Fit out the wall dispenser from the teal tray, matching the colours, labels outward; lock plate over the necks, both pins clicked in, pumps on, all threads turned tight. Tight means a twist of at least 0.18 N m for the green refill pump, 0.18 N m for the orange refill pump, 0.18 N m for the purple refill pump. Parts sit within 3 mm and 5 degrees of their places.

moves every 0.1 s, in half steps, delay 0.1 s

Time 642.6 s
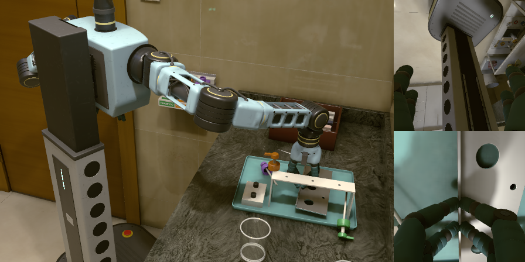C530 R577690520500600500596500471000t519494629i519507630m481507630r481494630e511618486 L410710643496583444596488476112t519566631i519434631m481434631r481566631e342663644

R452412648500454500500e526506516
R441412656500450500500
R429414659500448500500
R422422660500446500500
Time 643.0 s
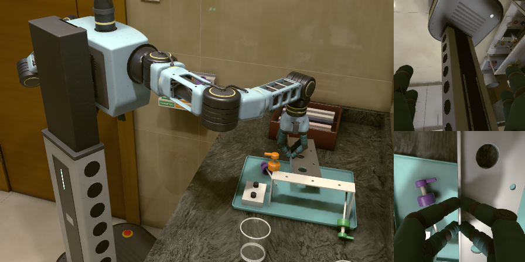C530 R569677543500600499600500495000t519494629i519507630m481507630r481494630e515618489 L410711644496583444596488476112t519566631i519434631m481434631r481566631e342663644

R415432661500444500500
R410446664500444500500
R405460665500442500500
R401472666501442501500
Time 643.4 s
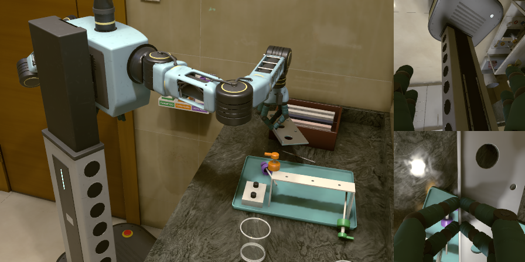C530 R557668567501600499597500525000t519494629i519507630m481507630r481494630e525618499 L410711644496583444596488476112t519566631i519434631m481434631r481566631e342663644

R397480665501442501500e577494614 Le499500499
R391484662501442501500e572488627
R386486659501444501500e566490644
R380486656501444501500e554488652
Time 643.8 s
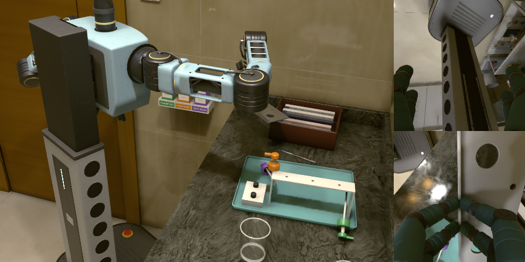C530 R539665596500600498583501556000t519494629i519507630m481507630r481494630e537617517 L410711644496583444596488476112t519566631i519434631m481434631r481566631e342663644

R376488654501446501500
R372488650503448500500t500535470i500454447m500454446
R369488647503450500500
R365488643503452500500
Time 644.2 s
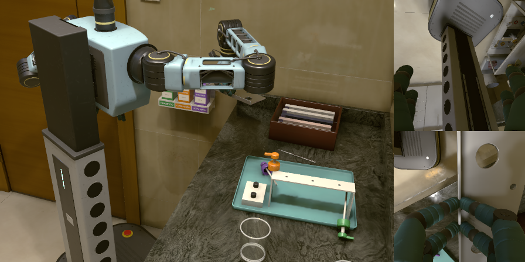C530 R520663619501600498565501576000t519494629i519507630m481507630r481494630e542616543 L410711644496583444596488476112t519566631i519434631m481434631r481566631e342663644

R362490640503454500500
R361492638503456500500e456490673
R360496637504458502500e438486668
R364506633503460503500
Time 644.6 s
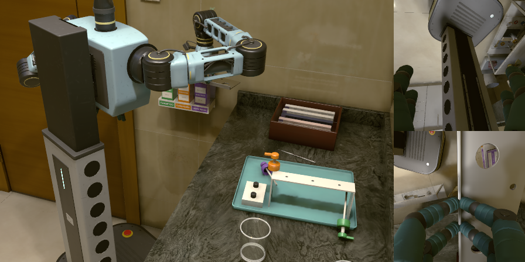C530 R502663637501600498548501588000t519494629i519507630m481507630r481494630e537614571 L410711644496583444596488476112t519566631i519434631m481434631r481566631e342663644

R375516627501466501500
R411524610503474500500
R450528590
R480522560
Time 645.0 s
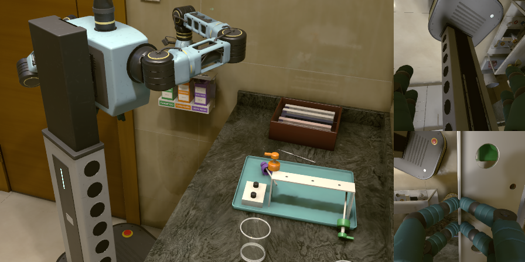C530 R487666656500600498534502594000t519494629i519507630m481507630r481494630e525615590 L410711644496583444596488476112t519566631i519434631m481434631r481566631e342663644

hold
hold
hold
R499500499
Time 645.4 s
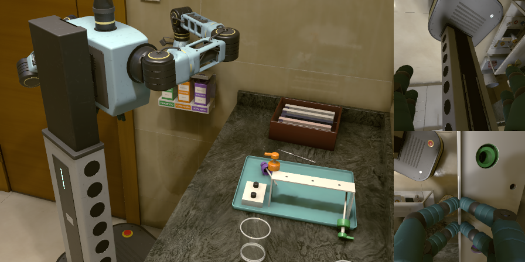C530 R486667660500600499533501595000t519494629i519507630m481507630r481494630e522615593 L410711644496583444596488476112t519566631i519434631m481434631r481566631e342663644

hold
hold
hold
R502498496
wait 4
R502500496503498500500t500535471i500454446
R504504496
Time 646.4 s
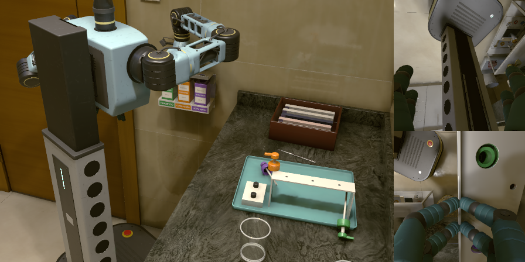C530 R486668660500600499532500595000t519494629i519507630m481507630r481494630e522616592 L410711644496583444596488476112t519566631i519434631m481434631r481566631e342663644

R504508496
R503510497
R500512497
R500512497501500499500
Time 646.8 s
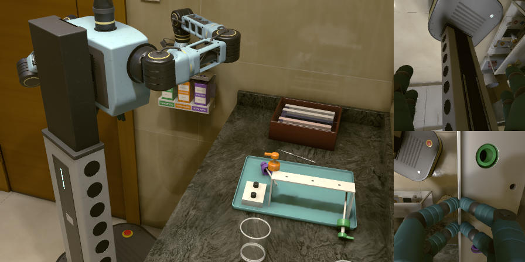C530 R487669660500600500532500595000t519494629i519507630m481507630r481494630e523616592 L410711644496583444596488476112t519566631i519434631m481434631r481566631e342663644

R500514497
R500512497
R500512497
R500512497
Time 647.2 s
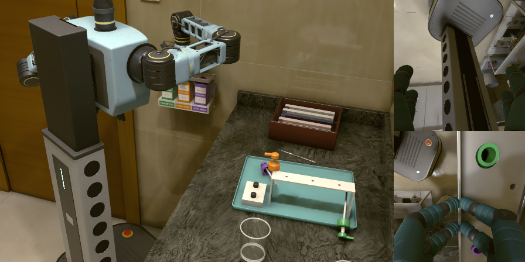C530 R487672660501600501532499595000t519494629i519507630m481507630r481494630e523617592 L410711644496583444596488476112t519566631i519434631m481434631r481566631e342663644

R500514497
R500514497
hold
hold
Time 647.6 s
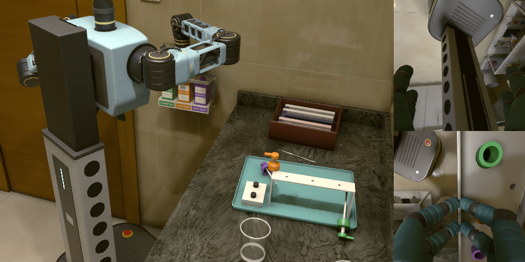C530 R487674660501600501532499595000t519494629i519507630m481507630r481494630e523618592 L410711644496583444596488476112t519566631i519434631m481434631r481566631e342663644

hold
R500502497500502500500t500528481i500460463m500459462r500542461
Rt500510495i500483491m500483491r500518491
Rt500499500i500501500m500501500r500499500
R500498497499500501500t500497500i500503500m500503500r500497500
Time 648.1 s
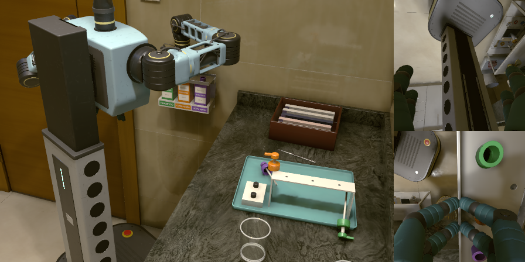C530 R487674660501600501532499595000t519493630i519507630m481507630r481493631e523618592 L410711644497583444596488476112t519566631i519434631m481434631r481566631e342663644

R500482497t500496500i500505500m500505500r500495500
R500462494499502501500t500490500i500511500m500510500r500488499
R505442485497514503500t500490501m500510501r500489500
R512434469494534503500t500493501i500507501m500507501r500493500
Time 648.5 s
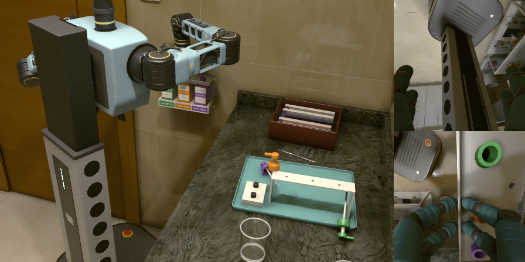C530 R487671660500600500533500594013t519486630i519515630m481514630r481486631e523617592 L410711644496583444596488476112t519566631i519434631m481434631r481566631e342663644

R525452444487566507500
R537476422480598508500m500501500
R543498402473620509500
R546512391469634507500
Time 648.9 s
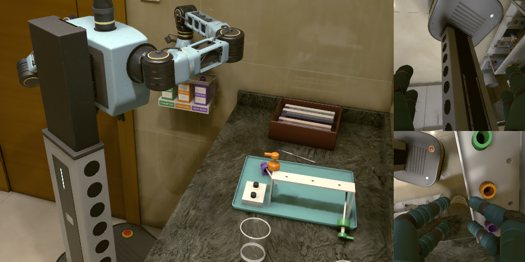C530 R492664650495600493569508572022t519481631i519520631m481519631r481481631e529615585 L410711644497583444596487476112t519566631i519434631m481434631r481566631e342663644

R546520386466638504500
R546524383465640503500
R545524381462640503500
R545524381460640501500
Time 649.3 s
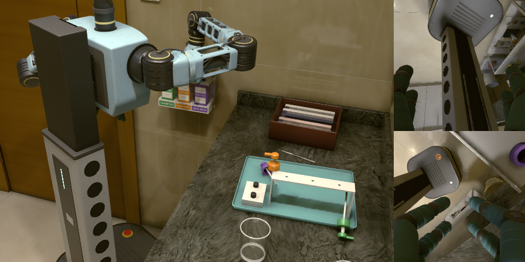C530 R499667632483597484598517505022t519481631i519520631m481519631r481481631e537617571 L410711644497583444596487476112t519566631i519434631m481434631r481566631e342663644

R544524380459638500500e535506380
R544526380456638497500
R542526381455638496500
R541526380455638496500
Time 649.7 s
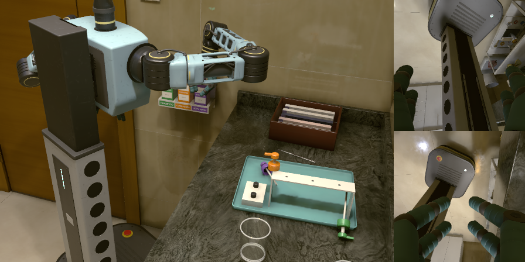C530 R504670617472594481581512442022t519481631i519520631m481519631r481481631e542619551 L410711644497583444596488476112t519566631i519434631m481434631r481566631e342662644

R539524381454636494500
R538524382454636494500
R537524384451636494500
R534524384451636494500
